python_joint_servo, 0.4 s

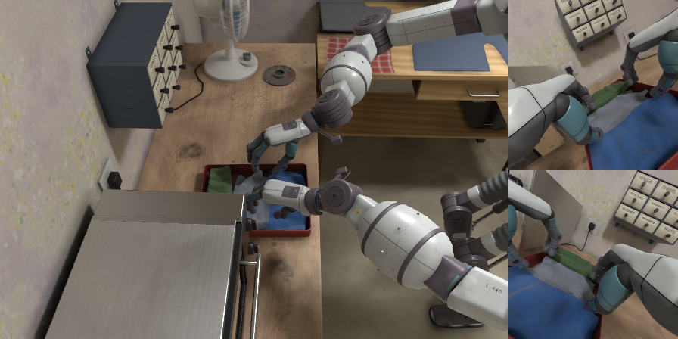R joints 86 28 -77 107 8 -64 77, 783 95 889, 37 21 -90, 90 15 41, 46, tips 21 25 153, 30 91 155, 6 91 154. L joints 78 64 -66 114 22 -38 65, 771 251 891, 37 -19 -91, -91 14 -40, 46, tips 21 -25 153, 30 -91 155, 5 -91 154. Torso joints 435. Base. Camera 700 985 1855, 9 -67 -74, -100 -9 -4
right.servo_j([1.507, 0.494, -1.347, 1.869, 0.141, -1.123, 1.346])
right.gripper.move(0.046)
right.move_thumb(0.021, 0.025, 0.153)
right.move_index(0.030, 0.091, 0.155)
right.move_middle(0.006, 0.091, 0.154)
left.servo_j([1.356, 1.120, -1.158, 1.989, 0.388, -0.671, 1.135])
left.gripper.move(0.046)
left.move_thumb(0.021, -0.025, 0.153)
left.move_index(0.030, -0.091, 0.155)
left.move_middle(0.005, -0.091, 0.154)
torso.move(0.435)
base.move(0.000, 0.000, 0.000)

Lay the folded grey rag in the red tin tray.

right.servo_j([1.555, 0.501, -1.333, 1.922, 0.198, -1.182, 1.333])
right.move_thumb(0.021, 0.024, 0.153)
left.servo_j([1.405, 1.151, -1.148, 2.043, 0.464, -0.717, 1.104])
left.move_middle(0.005, -0.092, 0.154)
